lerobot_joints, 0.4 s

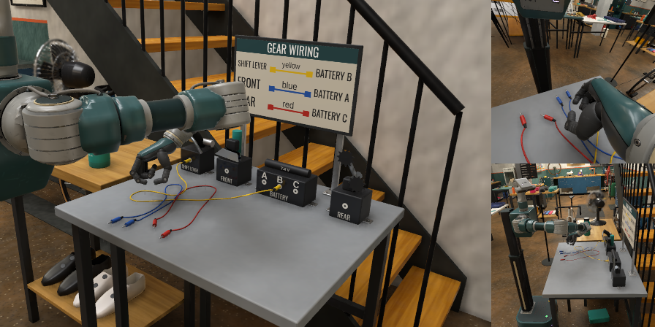R joints 93 21 -110 83 -40 88 106, 402 -11 86, -36 -31 -88, -71 70 4, 6, tips 18 31 106, 18 62 108, 6 43 74, -10 40 66, -22 39 59. Torso joints 737. Base. Camera -341 -846 545, 77 55 -33, 59 -81 4
{"j1.pos": 93.0, "j2.pos": 20.7, "j3.pos": -110.0, "j4.pos": 82.7, "j5.pos": -39.9, "j6.pos": 88.4, "j7.pos": 106.0, "grip.pos": 6, "thumb_x.pos": 17.6, "thumb_y.pos": 31.5, "thumb_z.pos": 106.3, "index_x.pos": 17.8, "index_y.pos": 62.2, "index_z.pos": 107.8, "middle_x.pos": 6.4, "middle_y.pos": 43.0, "middle_z.pos": 73.9, "ring_x.pos": -9.6, "ring_y.pos": 40.5, "ring_z.pos": 66.4, "little_x.pos": -21.6, "little_y.pos": 39.2, "little_z.pos": 59.1, "t1.pos": 737.1, "forward.pos": 0.0, "left.pos": 0.0, "turn_left.pos": 0.0}

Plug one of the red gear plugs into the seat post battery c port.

{"j1.pos": 95.0, "j2.pos": 21.1, "j3.pos": -112.9, "j4.pos": 83.1, "j5.pos": -38.8, "j6.pos": 87.9, "j7.pos": 106.6, "grip.pos": 6, "thumb_x.pos": 16.8, "thumb_y.pos": 31.7, "thumb_z.pos": 106.3, "index_x.pos": 17.4, "index_y.pos": 62.7, "index_z.pos": 107.5, "middle_x.pos": 6.4, "middle_y.pos": 43.2, "middle_z.pos": 74.1, "ring_x.pos": -9.6, "ring_y.pos": 40.5, "ring_z.pos": 66.4, "little_x.pos": -21.4, "little_y.pos": 39.3, "little_z.pos": 59.1, "t1.pos": 734.4, "forward.pos": 0.0, "left.pos": 0.0, "turn_left.pos": 0.0}
